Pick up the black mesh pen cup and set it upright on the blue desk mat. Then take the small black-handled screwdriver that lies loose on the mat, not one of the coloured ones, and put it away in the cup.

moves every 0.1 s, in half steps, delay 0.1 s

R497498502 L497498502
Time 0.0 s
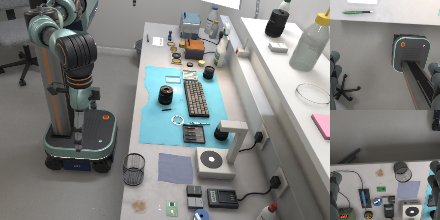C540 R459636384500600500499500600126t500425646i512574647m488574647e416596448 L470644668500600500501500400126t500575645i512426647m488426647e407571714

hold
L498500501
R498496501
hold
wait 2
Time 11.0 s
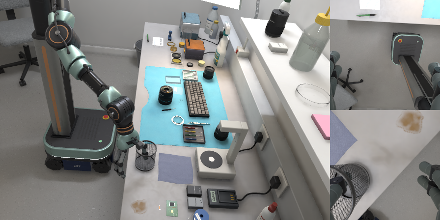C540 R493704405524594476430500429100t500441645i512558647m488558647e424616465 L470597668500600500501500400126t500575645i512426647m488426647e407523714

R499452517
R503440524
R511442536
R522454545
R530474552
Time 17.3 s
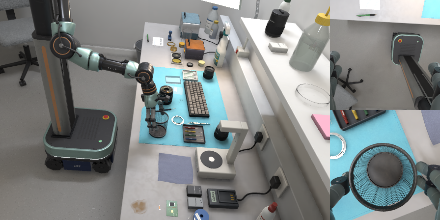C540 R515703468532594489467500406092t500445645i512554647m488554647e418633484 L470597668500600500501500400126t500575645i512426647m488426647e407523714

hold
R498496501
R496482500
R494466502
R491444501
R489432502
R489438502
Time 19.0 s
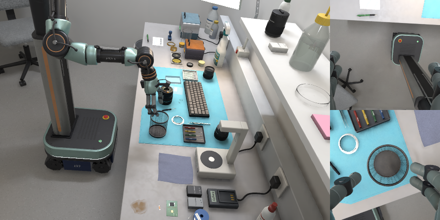C540 R513687471531595490473499404069t500457642i512543644m488543644e415628476 L470597668500600500501500400126t500575645i512426647m488426647e407523714

R510506531498476508500t500510491i500488489m500488488
R509506532498474508500t500512489i500490494m500490493
R508506535499474510500i500491498m500490498
R510506534499476510500t500504496i500494499m500494499
R511506533498476508500t500503499i500495500m500495500
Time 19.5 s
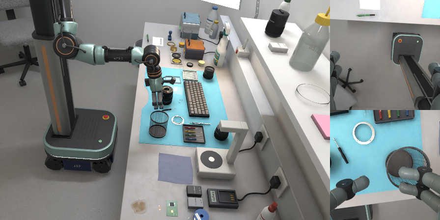C540 R516689480524597496495497400036t500471630i512525631m488525631e421633484 L470597668500600500501500400126t500575645i512426647m488426647e407523714

R510506531498476508500t500505500
R509506532498476508500t500505500i500499500m500499500
R509506532498476508500t500508498i500497498m500497498
R510506534498476508500t500500499i500499500m500499500
R509504532498476508500t500503499i500496499m500495499
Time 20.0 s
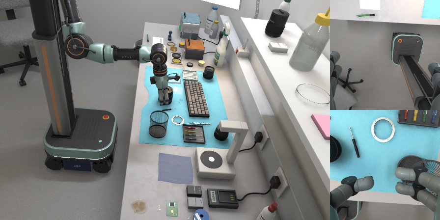C540 R519692489517598499518495402025t500478628i512520630m488521630e429636493 L470597668500600500501500400126t500575645i512426647m488426647e407523714

R509506532498474508500t500499502i500501501m500501501
R510506531498476508500t500500501
R510506534498476508500
R510506534501476509500
R509506532501476509500i500501500
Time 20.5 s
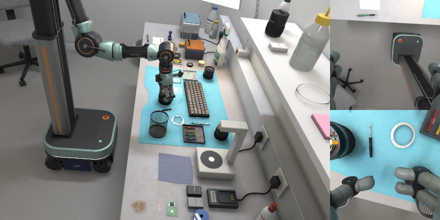C540 R522694498509600500541496409026t500478629i512521631m488521631e436637502 L470597668500600500501500400126t500575645i512426647m488426647e407523714

R509506530498476508500
R509510532498476508500
R509514530498476508500
R506524520499482506500
R502530511499488503500
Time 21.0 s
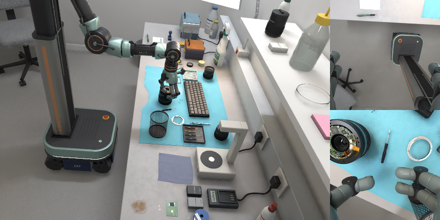C540 R525697506501600500560500420026t500478629i512521631m488521631e444637511 L470597668500600500501500400126t500575645i512426647m488426647e407523714

R498522504499492503500
hold
hold
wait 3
R498498497
hold
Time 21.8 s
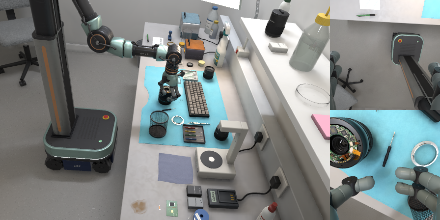C540 R525701507499600500563500423026t500478629i512521631m488521631e446636513 L470597668500600500501500400126t500575645i512426647m488426647e407523714

R498500497
hold
hold
R497512499
R497532499
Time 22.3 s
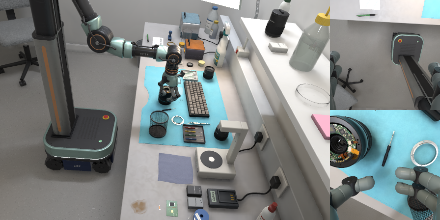C540 R525701507499600500563500423026t500478629i512521631m488521631e446636512 L470597668500600500501500400126t500575645i512426647m488426647e407523714

R497554499
R496566498501502497500
R494568499
R496556498
R497542499
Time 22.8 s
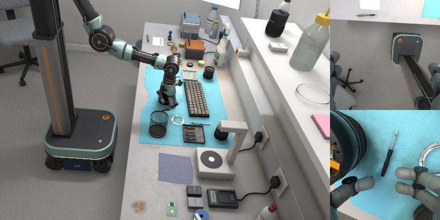C540 R524716506500600500563500422026t500478629i512521631m488521631e448635514 L470597668500600500501500400126t500575645i512426647m488426647e407523714

R498530501
R498514501
hold
hold
hold
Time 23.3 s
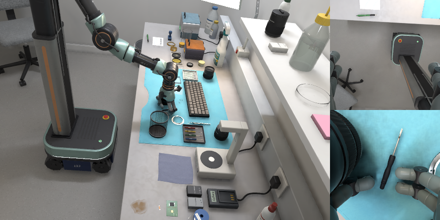C540 R524723507500600500563500422026t500478629i512521631m488521631e451634515 L470597668500600500501500400126t500575645i512426647m488426647e407523714

Rt500504500i500496500m500496500
Rt500505500i500495500m500495500
Ri500495500m500495500
Rt500503500i500495500m500495500
Rt500502500i500495500m500495500
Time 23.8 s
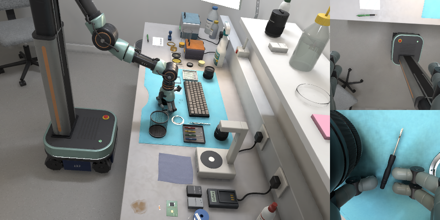C540 R524723507500600500563500422017t500482629i512517631m488517630e451634515 L470597668500600500501500400126t500575645i512426647m488426647e407523714

Rt500503500i500495500m500495500
Rt500503500i500495500m500495500
Rt500504500i500495500m500495500
Rt500504500i500495500m500495500
Rt500501500i500495500m500495500
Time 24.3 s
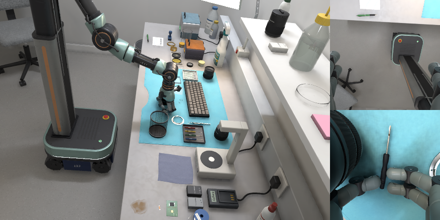C540 R524723507500600500563500422006t500486630i512510631m488509631e451634515 L470597668500600500501500400126t500575645i512426647m488426647e407523714

Ri500499500m500500499
R499500498t500501499i500499499m500500499
R499498498t500503498m500499499
R499492498i500499499
R497484499t500503499i500498499
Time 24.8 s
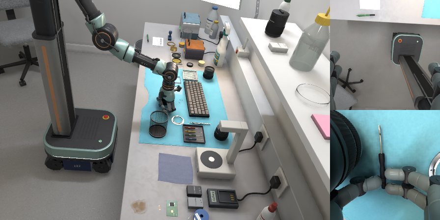C540 R524722506500600500563500422002t500488629i512508630m488507630e451634515 L470597668500600500501500400126t500575645i512426647m488426647e407523714

R497478499i500497499m500498499
R499472498
R499470498t500503499m500497499
R497472499
R498482501
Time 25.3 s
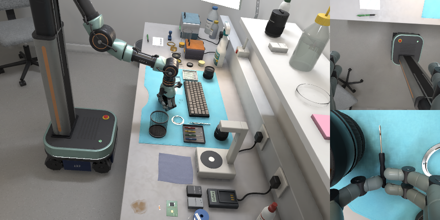C540 R524716506500600500563500422001t500488629i512507630m488507630e448635514 L470597668500600500501500400126t500575645i512426647m488426647e407523714

R500492500
hold
hold
R497480499498498501500
R497462495495496503500
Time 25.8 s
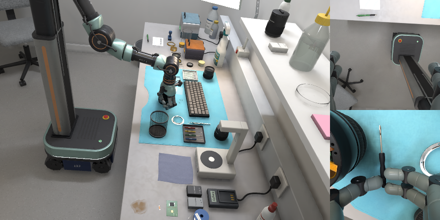C540 R524715506500600500563500422001t500488629i512507630m488507630e447635514 L470597668500600500501500400126t500575645i512426647m488426647e407523714

R496446486486492509500
R491440475480488513500
R490446466476486515500
R487460461475484516500
R488470458473484517500
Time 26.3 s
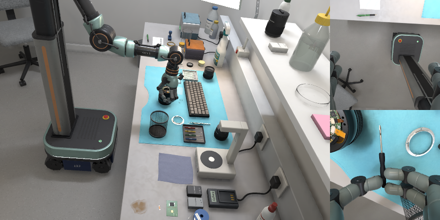C540 R522701500491598484570495429001t500488629i512507630m488507630e448635515 L470597668500600500501500400126t500575645i512426647m488426647e407523714

R486474455473484517500
R486474455473484517500
R486472455473484517500
R486472455473484517500
R486474455473484517500
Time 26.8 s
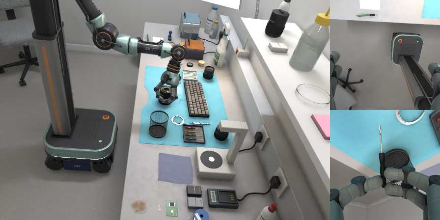C540 R519694488480589458581491443001t500488629i512507630m488507630e451634517 L470597668500600500501500400126t500575645i512426647m488426647e407523714

R485474457475484516500
R484474456473482517500
R483474454473482517500
R486474455473484517500
R486474455473484517500
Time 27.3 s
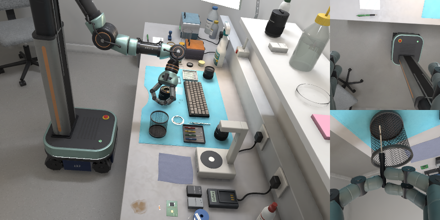C540 R515686475476572435591492458001t500488629i512507630m488507630e450635518 L470597668500600500501500400126t500575645i512426647m488426647e407523714

R486474455473484517500
R484476456475484516500
R486478459476486515500
R490482469480488510500
R491486478487492506500
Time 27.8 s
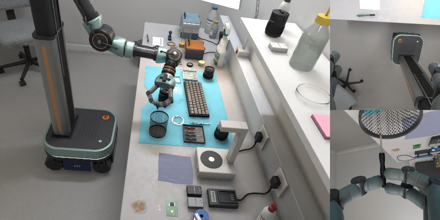C540 R512680464477551417596499472001t500488629i512507630m488507630e447636517 L470597668500600500501500400126t500575645i512426647m488426647e407523714

R493492488493496504500
hold
hold
hold
hold
R498512501
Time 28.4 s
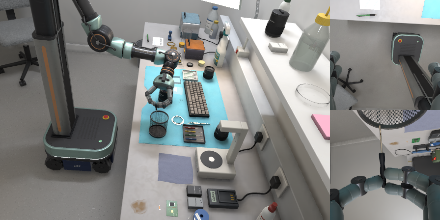C540 R511679461478547414597500475001t500488629i512507630m488507630e445637516 L470597668500600500501500400126t500575645i512426647m488426647e407523714

R499524506
R500536507t500504497i500498499
R501542509
R502546511
R502546511
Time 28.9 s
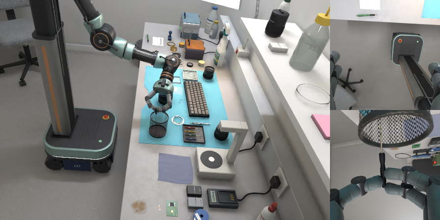C540 R511687463478547414597500475001t500488629i512507631m488507630e448636518 L470597668500600500501500400126t500575645i512426647m488426647e407523714

R500538507
R499528506
R498516504
hold
hold
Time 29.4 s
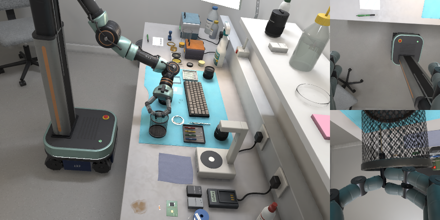C540 R512695465478547414597500475001t500488629i512507631m488507630e453633520 L470597668500600500501500400126t500575645i512426647m488426647e407523714

hold
Rt500502499i500499500m500498499
Rt500500501i500499500m500499500
Rt500498500i500502500m500502500
Rt500497500i500503500m500503500
Rt500494500i500508500m500509500
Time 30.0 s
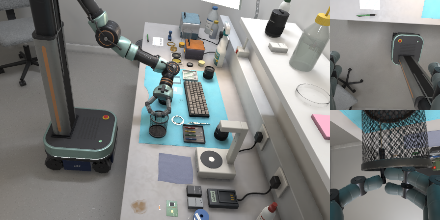C540 R512695465478547415597500475003t500487629i512508631m488507630e453633520 L470597668500600500501500400126t500575645i512426647m488426647e407523714

Rt500494500i500510500m500510500
hold
Ri500504500
hold
hold
hold
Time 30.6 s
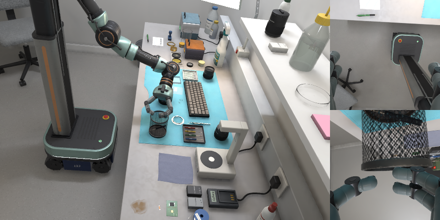C540 R512695465478547415597500475020t500481629i512518631m488518631e453633520 L470597668500600500501500400126t500575645i512426647m488426647e407523714

hold
R497482499t500492501i500508500m500508500
R499460498t500485502i500517503m500516503
R501438502t500483508i500523514m500523514
R501422509t500477515i500521514m500521514
R508416528t500479512i500520510m500520510
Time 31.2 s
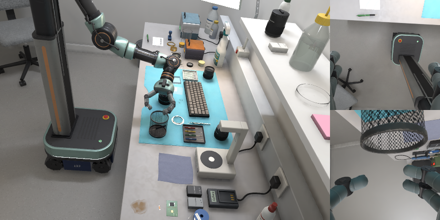C540 R512686466478547415597500475055t500465635i512538640m488537640e449635520 L470597668500600500501500400126t500575645i512426647m488426647e407523714

R518418550m500512504
R524430565
R525444569
R518462555t500499500
R513474536
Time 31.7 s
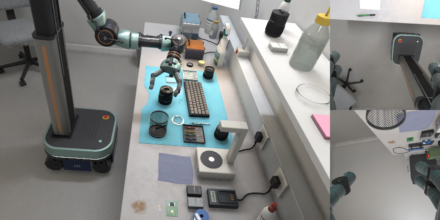C540 R518668480478547415597500475088t500447645i512553647m488553647e450635528 L470597668500600500501500400126t500575645i512426647m488426647e407523714

R505486516
R499494503
hold
hold
hold
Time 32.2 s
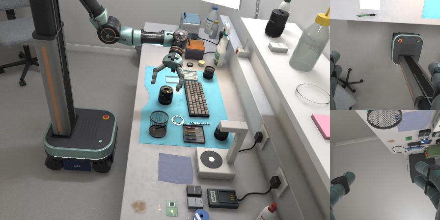C540 R519665484478547415597500475089t500446645i512553647m488553647e452634531 L470597668500600500501500400126t500575645i512426647m488426647e407523714

hold
hold
hold
hold
hold
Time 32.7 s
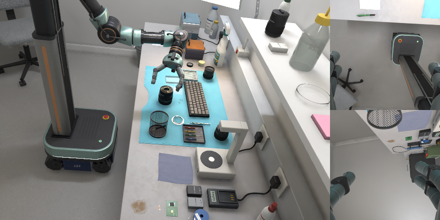C540 R519665484478547415597500475089t500446645i512553647m488553647e452634531 L470597668500600500501500400126t500575645i512426647m488426647e407523714

hold
hold
hold
hold
hold
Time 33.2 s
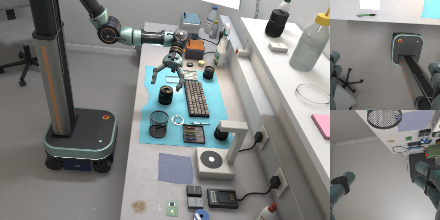C540 R519665484478547415597500475089t500446645i512553647m488553647e452634531 L470597668500600500501500400126t500575645i512426647m488426647e407523714

done
